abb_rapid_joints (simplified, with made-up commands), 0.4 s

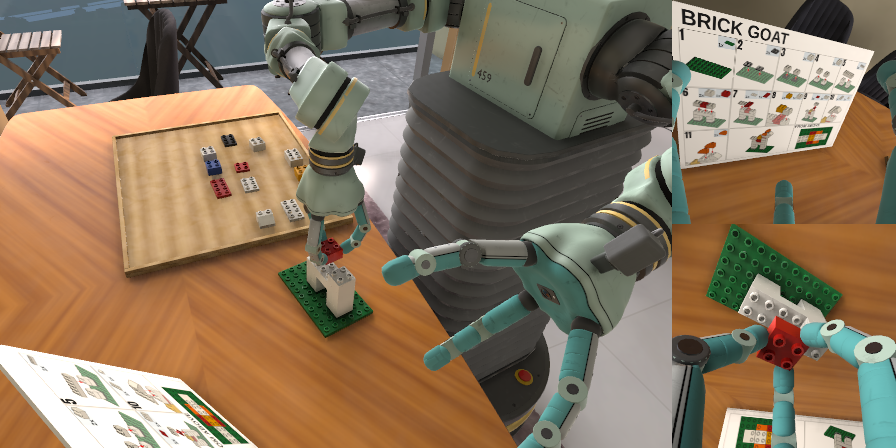R joints 87 2 -88 85 -129 110 131, 472 78 865, -1 1 -100, -11 99 1, 31, tips 0 -22 145, 21 11 146, -21 12 146. L joints -37 98 38 131 -162 54 24, 539 399 1049, 92 -2 -39, 30 -57 76, 142, tips 0 82 147, 71 -41 147, -71 -41 147. Torso joints 290. Base. Camera 718 524 1345, -38 -66 -65, -88 47 4
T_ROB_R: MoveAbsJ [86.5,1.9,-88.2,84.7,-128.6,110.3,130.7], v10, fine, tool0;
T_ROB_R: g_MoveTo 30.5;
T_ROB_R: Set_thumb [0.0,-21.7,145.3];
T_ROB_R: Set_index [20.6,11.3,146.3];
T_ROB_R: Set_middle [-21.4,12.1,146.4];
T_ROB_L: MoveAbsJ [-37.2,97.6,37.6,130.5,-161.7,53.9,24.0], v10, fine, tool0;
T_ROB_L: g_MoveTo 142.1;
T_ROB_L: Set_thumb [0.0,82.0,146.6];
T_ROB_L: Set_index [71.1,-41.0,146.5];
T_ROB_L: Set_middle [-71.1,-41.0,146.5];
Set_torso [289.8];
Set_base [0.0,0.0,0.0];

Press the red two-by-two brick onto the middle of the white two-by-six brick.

T_ROB_R: MoveAbsJ [85.8,1.5,-88.4,84.3,-129.1,109.6,131.0], v20, fine, tool0;
T_ROB_R: g_MoveTo 14.1;
T_ROB_R: Set_thumb [0.0,-12.0,141.6];
T_ROB_R: Set_index [0.7,3.9,137.3];
T_ROB_R: Set_middle [-2.4,3.8,138.2];
T_ROB_L: MoveAbsJ [-37.2,97.6,37.6,130.5,-161.7,53.8,23.9], v10, fine, tool0;
Set_base [0.0,0.2,0.0];
